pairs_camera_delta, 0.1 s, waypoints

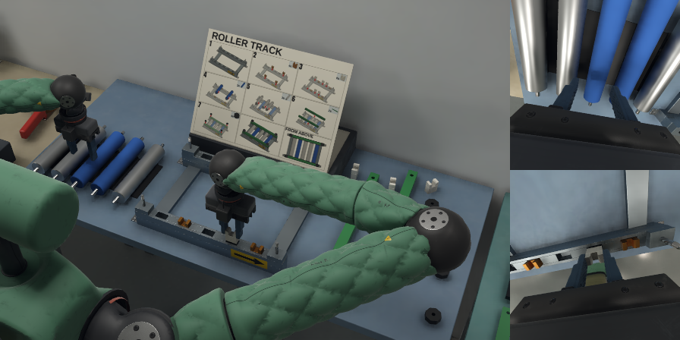R -56 148 1619, 1 72 69, 90 29 -31, 29. L -476 -49 1838, 1 72 69, 90 29 -31, 57. Base. Camera 1322, -1 -72 -69

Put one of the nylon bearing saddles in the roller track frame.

R: position x=+1 y=+6 z=+5 rotation rx=-0.1 ry=+0.0 rz=+0.0 grip=-27 | L: position x=+0 y=+0 z=+0 rotation rx=+0.1 ry=+0.1 rz=+0.4 | base forward=+0 left=+0 turn_left=+0.0
